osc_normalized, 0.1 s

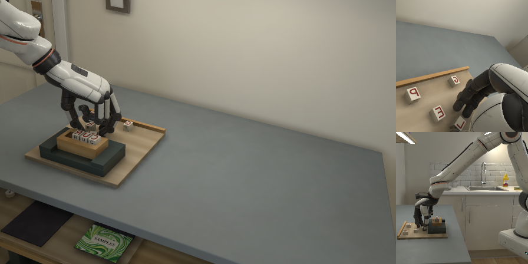R 514 -372 42, 0 -4 -100, 15 -99 4, 32, tips 21 40 176, 34 92 178, 9 93 178, -14 57 94, -30 55 85. Camera -332 -539 539, 86 -11 -50, -6 -99 10

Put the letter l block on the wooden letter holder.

[0.001, 0.000, -0.011, 0.000, 0.000, 0.000, 0.63, 0.000, 0.013, 0.000, 0.000, -0.013, 0.000, 0.000, -0.012, 0.000, 0.000, 0.000, 0.000, 0.000, 0.000, 0.000]
